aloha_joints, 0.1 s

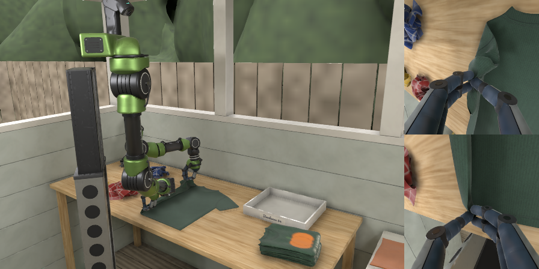R joints -61 -7 75 77 -64 76, 117 172 846, -32 38 -87, 55 -67 -49, 0, tips 0 -6 146, 12 7 146, -12 6 146. L joints 20 -4 94 10 -87 109, 383 381 901, -32 38 -87, 55 -67 -50, 0, tips 0 6 146, 12 -5 147, -12 -5 147. Torso joints 799. Base. Camera 53 -1507 1659, 22 94 -25, 97 -23 -2
[0.349, -0.064, 1.642, 0.169, -1.520, 1.908, 0.00, 0.000, 0.006, 0.146, 0.012, -0.005, 0.147, -0.012, -0.005, 0.147, -1.060, -0.117, 1.316, 1.340, -1.113, 1.326, 0.00, 0.000, -0.006, 0.146, 0.012, 0.007, 0.146, -0.012, 0.006, 0.146, 0.799, 0.000, 0.000, 0.000]

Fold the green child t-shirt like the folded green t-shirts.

[0.257, -0.022, 1.536, 0.130, -1.456, 1.993, 0.00, 0.000, -0.017, 0.132, 0.012, 0.014, 0.137, -0.012, 0.013, 0.137, -1.021, -0.116, 1.285, 1.381, -1.150, 1.262, 0.00, 0.000, 0.018, 0.132, 0.012, -0.011, 0.137, -0.012, -0.011, 0.138, 0.799, 0.000, 0.000, 0.000]
